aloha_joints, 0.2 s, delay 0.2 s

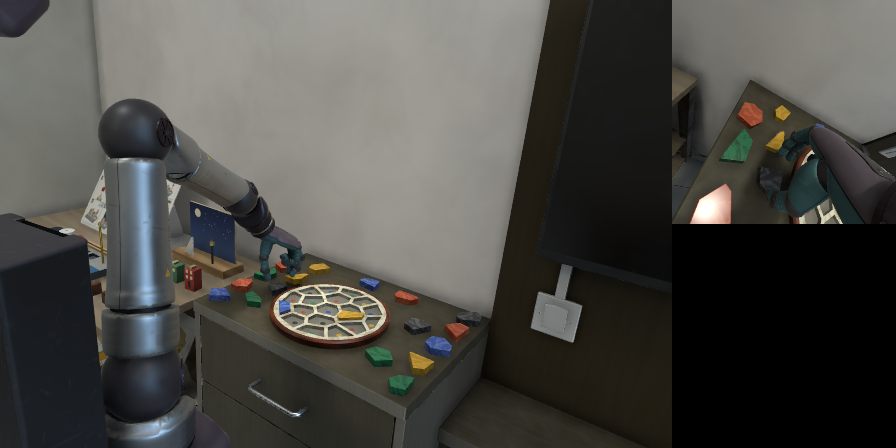R joints -44 18 -28 103 -27 35 60, 551 107 44, 0 0 -100, 92 -39 0, 48, tips 15 16 124, 24 78 125, 7 79 125, -10 40 66, -22 39 59. Torso joints 532. Base. Camera -351 -512 548, 84 44 -32, 48 -87 6
[-0.759, 0.318, -0.496, 1.797, -0.469, 0.610, 1.048, 0.50, 0.015, 0.016, 0.124, 0.024, 0.078, 0.125, 0.007, 0.079, 0.125, -0.010, 0.040, 0.066, -0.022, 0.039, 0.059, 0.532, 0.000, 0.000, 0.000]

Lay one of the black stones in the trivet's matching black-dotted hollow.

[-0.780, 0.305, -0.502, 1.825, -0.486, 0.608, 1.073, 0.50, 0.015, 0.015, 0.124, 0.024, 0.078, 0.125, 0.007, 0.079, 0.125, -0.010, 0.040, 0.066, -0.021, 0.039, 0.059, 0.532, 0.000, 0.000, 0.000]
